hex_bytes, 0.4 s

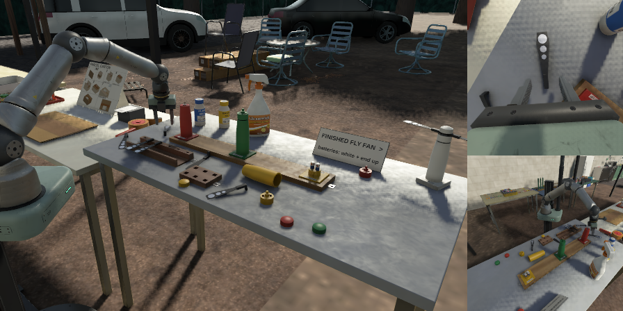R -304 506 1486, -2 98 21, 100 0 7, 54. Base. Camera 566, 0 41 91, 100 0 0

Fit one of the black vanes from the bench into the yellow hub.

7A780496F81D8067F1823800800800
